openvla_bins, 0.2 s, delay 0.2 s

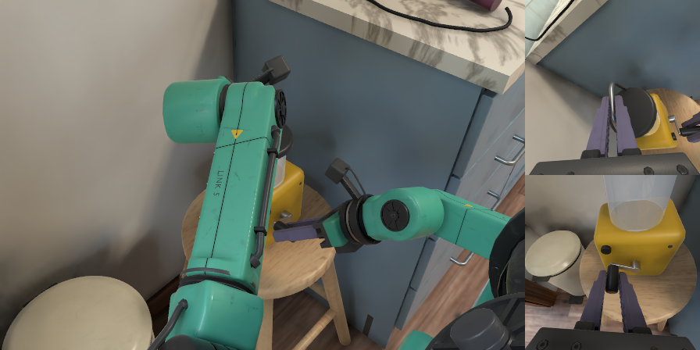R 39 92 821, -66 19 73, 65 -35 68, 19. L -4 -98 754, 27 -14 95, 64 77 -7, 8. Camera 1165, 2 -72 -69

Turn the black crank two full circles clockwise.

140 115 133 128 128 128 54 128 128 128 128 128 128 0
